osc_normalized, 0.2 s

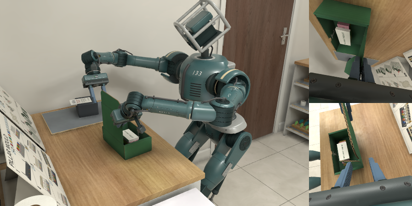R 546 -104 204, 5 57 -82, 100 -2 5, 42. L 534 82 159, 0 -69 -72, 100 0 0, 6. Base. Camera 961 1083 709, -47 -79 -39, -86 51 -1

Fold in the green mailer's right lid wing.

[0.153, -0.049, 0.163, -0.276, -0.083, -0.024, 0.16, 0.000, 0.000, 0.000, 0.000, 0.000, 0.000, 0.95, 0.000, 0.000, 0.000]
